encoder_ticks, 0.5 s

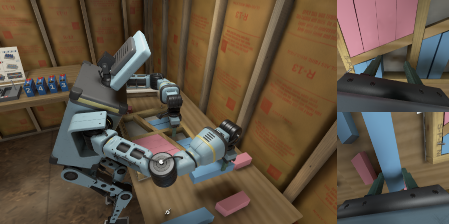R joints 118 47 -78 72 87 -102 14, 598 -383 139, 0 0 -100, -18 98 0, 49. L joints 117 0 -83 87 89 -97 88, 441 -81 100, 1 0 -100, 0 100 0, 63. Torso joints 401. Base. Camera 226 -881 843, 18 79 -59, 98 -20 4
3394,2588,1157,2862,3033,886,2203,49,3374,2046,1101,3043,3057,946,3045,63,401,0,0,2048

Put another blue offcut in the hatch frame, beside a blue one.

3394,2588,1157,2861,3034,886,2202,47,3374,2045,1101,3043,3057,946,3045,63,401,-2,19,2031
